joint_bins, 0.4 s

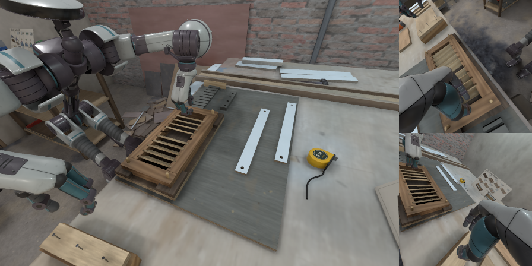R joints 128 85 -73 113 99 -69 -3, 656 -438 183, 0 0 -100, 86 51 0, 53, tips 21 21 153, 30 94 155, 6 95 155. L joints 128 40 -80 111 98 -90 -18, 643 91 105, -1 45 -89, 0 89 45, 12, tips 21 -41 153, 30 -74 154, 6 -74 154. Torso joints 257. Base. Camera 1013 -480 525, -38 66 -65, 89 44 -8

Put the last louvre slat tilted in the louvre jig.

128 128 128 128 128 128 128 113 128 128 128 128 128 128 128 128 128 116 177 142 139 143 141 90 26 128 128 128 128 128 128 128 128 128 128 128 128 128
